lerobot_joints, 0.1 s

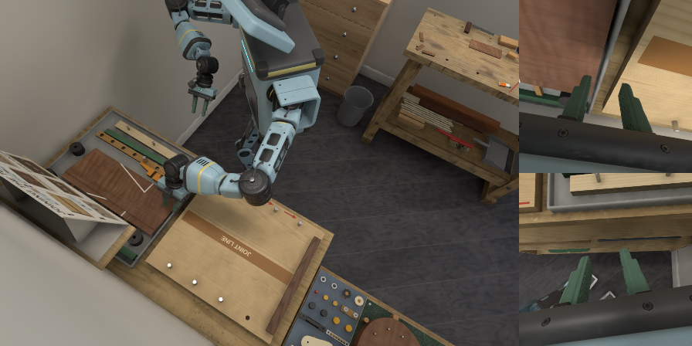R joints 97 28 -106 135 47 -61 -115, 309 8 153, 32 46 -83, 82 -58 0, 36. L joints 91 59 -102 101 -123 75 97, 493 405 100, 30 31 -90, -72 69 0, 36. Torso joints 519. Base. Camera 370 916 1267, -20 -44 -88, -96 26 9
{"right_j1.pos": 96.8, "right_j2.pos": 27.5, "right_j3.pos": -106.3, "right_j4.pos": 135.2, "right_j5.pos": 46.9, "right_j6.pos": -61.0, "right_j7.pos": -114.7, "right_grip.pos": 33, "left_j1.pos": 91.2, "left_j2.pos": 59.2, "left_j3.pos": -101.9, "left_j4.pos": 101.4, "left_j5.pos": -122.5, "left_j6.pos": 75.4, "left_j7.pos": 96.6, "left_grip.pos": 33, "t1.pos": 519.2, "forward.pos": 0.0, "left.pos": 0.0, "turn_left.pos": 0.0}

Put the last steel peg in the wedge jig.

{"right_j1.pos": 96.7, "right_j2.pos": 27.6, "right_j3.pos": -106.4, "right_j4.pos": 135.1, "right_j5.pos": 46.8, "right_j6.pos": -60.8, "right_j7.pos": -114.8, "right_grip.pos": 33, "left_j1.pos": 90.9, "left_j2.pos": 52.1, "left_j3.pos": -101.7, "left_j4.pos": 100.4, "left_j5.pos": -122.9, "left_j6.pos": 75.4, "left_j7.pos": 95.6, "left_grip.pos": 33, "t1.pos": 519.6, "forward.pos": 0.0, "left.pos": 0.1, "turn_left.pos": 0.0}
